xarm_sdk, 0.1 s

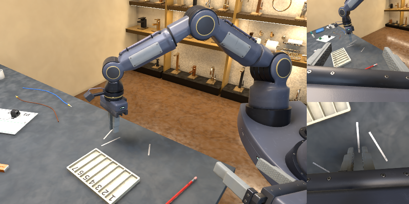R 646 -124 906, 6 8 -99, 56 -83 -3, 16. L 368 279 1097, 38 -92 -9, -88 -34 -33, 110. Camera 565 585 1431, -8 -86 -51, -100 9 0
right.set_servo_cartesian([645.8, -123.8, 906.2, -178.0, -5.6, 33.8])
right.set_gripper_position(125)
left.set_servo_cartesian([368.0, 279.0, 1096.7, -105.1, -70.3, -143.2])
left.set_gripper_position(850)

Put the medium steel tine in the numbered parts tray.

right.set_servo_cartesian([650.0, -119.9, 878.4, -179.8, -0.8, 33.4])
left.set_servo_cartesian([368.0, 279.0, 1096.7, -105.0, -70.2, -143.3])
